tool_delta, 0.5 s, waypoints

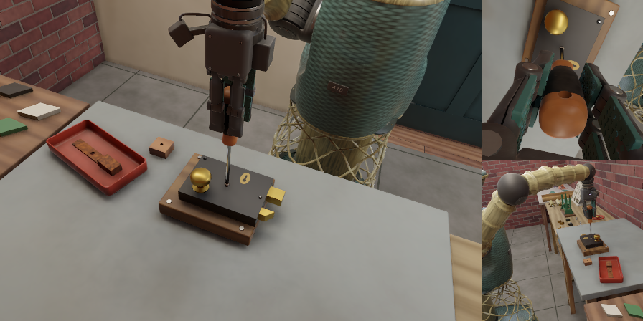R 11 324 424, 1 100 0, 31 0 95, 30. Camera 540, 6 70 71, 100 -8 0

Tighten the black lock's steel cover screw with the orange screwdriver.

R499501503500500630470
